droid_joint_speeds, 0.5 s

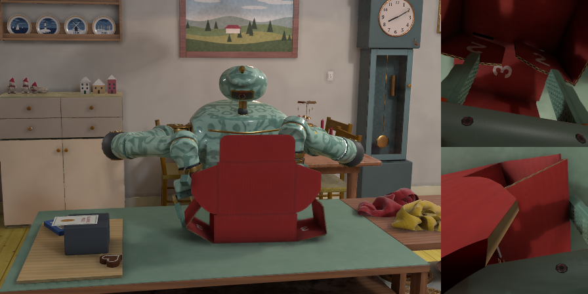R joints 112 45 -87 92 132 -99 81, 587 -185 62, 6 26 -96, -6 -96 -27, 110. L joints 105 15 -70 80 140 -141 27, 571 72 91, -1 -1 -100, -100 3 1, 76. Torso joints 167. Base. Camera 2117 -384 545, -97 16 -18, 16 99 1

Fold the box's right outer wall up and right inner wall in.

[-0.12, 0.25, 0.25, 0.42, -0.40, 0.60, 0.03, 0.00, 0.00, 0.00, 0.00, 0.00, 0.00, 0.00, 0.00, 0.31, 0.000, 0.000, 0.000, 0.000]
